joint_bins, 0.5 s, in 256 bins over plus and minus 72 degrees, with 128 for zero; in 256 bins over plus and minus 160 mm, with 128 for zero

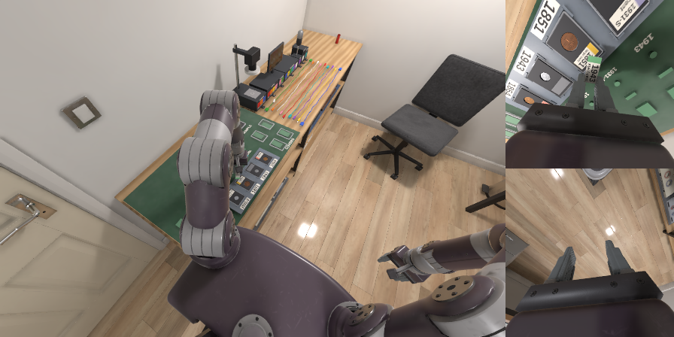R joints 27 28 44 101 2 8 -1, 336 -327 880, 0 0 -100, 46 89 0, 57. L joints 27 38 42 79 -1 21 5, 407 368 866, -1 1 -100, -51 86 1, 21. Torso joints 786. Base. Head 31 56. Camera 3 37 1650, 47 29 -83, 52 -85 0

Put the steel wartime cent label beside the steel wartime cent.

128 128 128 128 128 128 128 154 115 149 115 105 129 143 92 52 128 128 128 128 128 128
